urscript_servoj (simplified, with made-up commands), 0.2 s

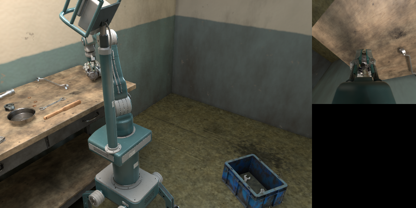R joints 23 13 98 -4 70 9, 438 -193 1062, -5 -6 -100, 50 86 -7, 9. Base. Camera -893 938 1748, 50 -71 -49, -81 -58 1
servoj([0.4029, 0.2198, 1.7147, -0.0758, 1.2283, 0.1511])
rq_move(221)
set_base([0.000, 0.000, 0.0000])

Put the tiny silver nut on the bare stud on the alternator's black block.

servoj([0.4324, 0.2749, 1.5821, -0.1090, 1.3114, 0.4053])
rq_move(255)
